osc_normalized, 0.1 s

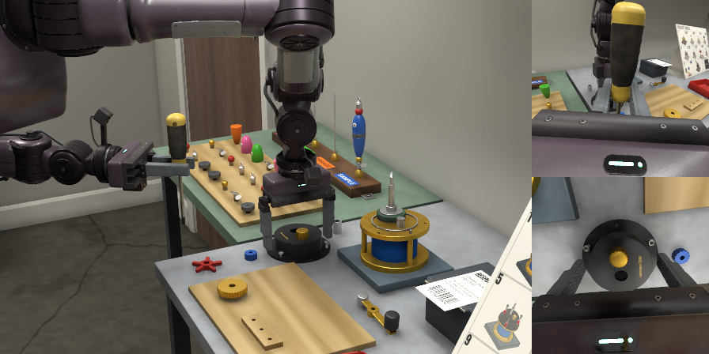R 453 -285 25, -1 0 -100, -90 44 1, 104. L 332 -137 161, 50 -87 0, -87 -50 0, 23. Base. Camera -629 -1207 693, 69 63 -36, 67 -75 -4

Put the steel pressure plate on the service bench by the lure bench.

[-0.002, 0.001, 0.061, 0.000, 0.000, 0.000, -0.89, 0.000, 0.000, 0.000, 0.000, 0.000, 0.000, 1.00, 0.000, 0.000, 0.000]
